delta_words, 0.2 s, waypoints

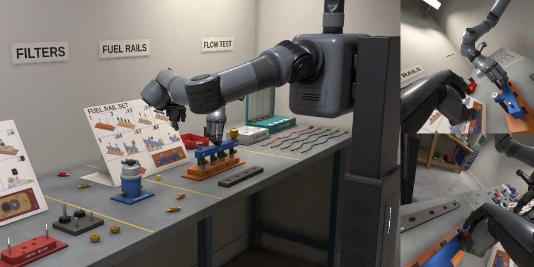R 71 421 1828, 0 100 1, -24 1 -97, 24, tips 17 27 123, 25 67 124, 6 67 124, -13 40 66. L -79 337 1741, 14 89 44, -28 46 -85, 33, tips 17 -22 123, 26 -71 125, 6 -71 125, -13 -40 67. Base. Camera 544, 0 21 98, 100 0 0

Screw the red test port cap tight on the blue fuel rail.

R left 1 up 1 near 1 ccw 27 close 1t500500500i500500500m500499500r500500500 L right 0 tipaway 0 open 1t501500501i500500500m500500500r500500499 B500500500
